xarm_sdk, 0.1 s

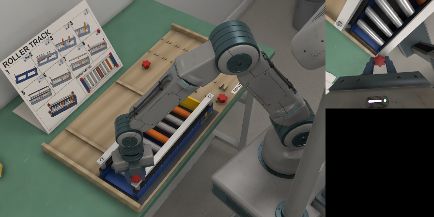R 311 386 945, 0 0 -100, -50 -86 0, 31. Base. Camera -303 790 2088, 50 -42 -76, -68 -73 -4
arm.set_servo_cartesian([310.9, 386.4, 944.6, 179.9, 0.2, -30.3])
arm.set_gripper_position(243)
base.move(0.0, 0.0, 0.0)

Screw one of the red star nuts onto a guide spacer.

arm.set_servo_cartesian([311.9, 386.8, 943.4, 179.9, 0.2, -59.8])
arm.set_gripper_position(11)
